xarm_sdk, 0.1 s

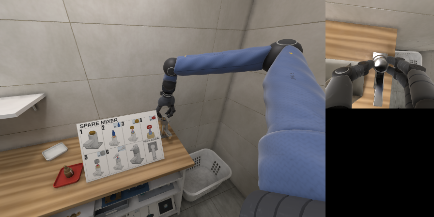R 750 -402 176, 29 -3 -96, -12 -99 0, 31, tips 0 -26 175, 15 26 177, -15 28 178. Base. Camera 135 -52 615, 77 -43 -48, -49 -87 0
arm.set_servo_cartesian([749.7, -401.7, 176.2, -180.0, -16.8, -6.8])
arm.set_gripper_position(173)
arm.move_thumb(0.0, -26.4, 175.4)
arm.move_index(15.2, 26.2, 177.3)
arm.move_middle(-15.2, 28.2, 177.6)
base.move(0.0, 0.0, 0.0)

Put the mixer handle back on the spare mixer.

arm.set_servo_cartesian([750.2, -401.4, 175.8, -180.0, -17.1, -6.6])
arm.set_gripper_position(98)
arm.move_thumb(0.0, -23.8, 174.4)
arm.move_index(15.2, 24.4, 176.8)
arm.move_middle(-15.2, 25.7, 177.1)
